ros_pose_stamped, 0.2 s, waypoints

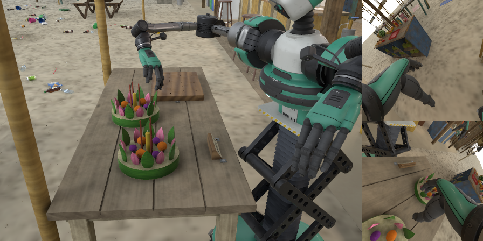R 427 -361 185, 10 -2 -100, -19 98 -3, 70, tips 15 4 125, 24 89 125, 6 89 125, -10 40 66, -22 39 60. L 349 400 281, -1 0 -100, -94 -34 0, 96, tips 15 12 123, 21 -106 124, 4 -106 125, -13 -107 122, -28 -104 102. Base. Camera 788 763 612, -35 -82 -45, -92 40 0
right_pose: {position: {x: 0.4268, y: -0.3605, z: 0.1847}, orientation: {x: -0.094, y: 0.994, z: -0.013, w: 0.047}}
right_gripper: {position: 0.0702}
right_thumb: {thumb_x: 0.0151, thumb_y: 0.0039, thumb_z: 0.1246}
right_index: {index_x: 0.0239, index_y: 0.0893, index_z: 0.1251}
right_middle: {middle_x: 0.0060, middle_y: 0.0889, middle_z: 0.1254}
right_ring: {ring_x: -0.0101, ring_y: 0.0403, ring_z: 0.0658}
right_little: {little_x: -0.0215, little_y: 0.0390, little_z: 0.0597}
left_pose: {position: {x: 0.3495, y: 0.4004, z: 0.2808}, orientation: {x: 0.820, y: -0.572, z: -0.003, w: 0.000}}
left_gripper: {position: 0.0960}
left_thumb: {thumb_x: 0.0151, thumb_y: 0.0120, thumb_z: 0.1231}
left_index: {index_x: 0.0211, index_y: -0.1057, index_z: 0.1242}
left_middle: {middle_x: 0.0040, middle_y: -0.1062, middle_z: 0.1253}
left_ring: {ring_x: -0.0125, ring_y: -0.1069, ring_z: 0.1215}
left_little: {little_x: -0.0281, little_y: -0.1044, little_z: 0.1022}
base: {forward: 0.0000, left: 0.0000, turn_left: 0.000}

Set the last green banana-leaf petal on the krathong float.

right_pose: {position: {x: 0.3950, y: -0.3767, z: 0.1975}, orientation: {x: 0.064, y: 0.997, z: -0.015, w: 0.030}}
right_gripper: {position: 0.0695}
right_thumb: {thumb_x: 0.0152, thumb_y: 0.0040, thumb_z: 0.1246}
right_index: {index_x: 0.0239, index_y: 0.0894, index_z: 0.1250}
right_middle: {middle_x: 0.0060, middle_y: 0.0891, middle_z: 0.1254}
right_ring: {ring_x: -0.0102, ring_y: 0.0395, ring_z: 0.0657}
right_little: {little_x: -0.0207, little_y: 0.0391, little_z: 0.0591}
left_pose: {position: {x: 0.3498, y: 0.4011, z: 0.2813}, orientation: {x: 0.820, y: -0.572, z: -0.003, w: 0.000}}
base: {forward: -0.0001, left: 0.0007, turn_left: 0.001}
